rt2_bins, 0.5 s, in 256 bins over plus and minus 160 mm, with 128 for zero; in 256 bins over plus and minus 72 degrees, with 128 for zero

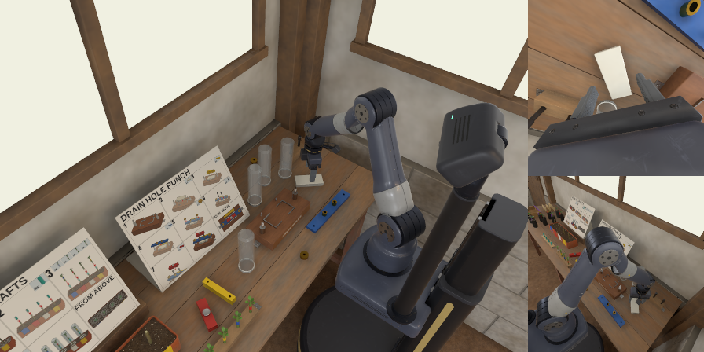R 474 -159 62, 0 0 -100, -69 72 0, 72. Base. Camera -74 888 1267, 41 -55 -73, -79 -61 2

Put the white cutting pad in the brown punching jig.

0 128 128 120 128 128 128 88 128 128 128
